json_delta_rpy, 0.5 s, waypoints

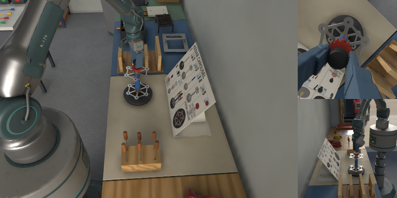R 534 322 242, 2 -1 -100, 0 100 -1, 32. Base. Camera 221 -485 944, 29 59 -75, 90 -43 1

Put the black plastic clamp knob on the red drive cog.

{"arm": {"position": {"x": 3.3, "y": -0.6, "z": 0.4}, "rotation": {"roll": 0.6, "pitch": 0.6, "yaw": -21.2}, "grip": 0.00}, "base": {"forward": -0.1, "left": -0.1, "turn_left": 0.0}}
